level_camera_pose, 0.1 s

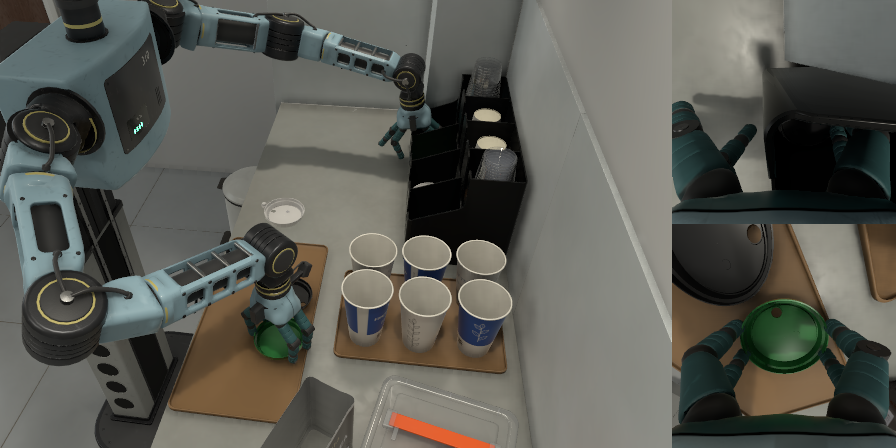R -105 832 619, 0 100 0, 79 0 -61, 82, tips 19 -49 132, 19 50 131, -19 49 131, -19 -48 132. L 208 817 1196, 18 98 3, 97 -17 -15, 112, tips 19 56 131, 19 -92 115, -19 -40 131, -19 63 131. Base. Camera 855, 0 67 74, 100 0 0
R474708405500600500579500439082t500500500i500500500m500500500r500500500 L552704549518598503597483485112t500500500i500500500m500500500r500500500 B500500500

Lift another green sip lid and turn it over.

R474701405500600500579500439067t500505501i500491501m500490501r500508501 Lr500499501
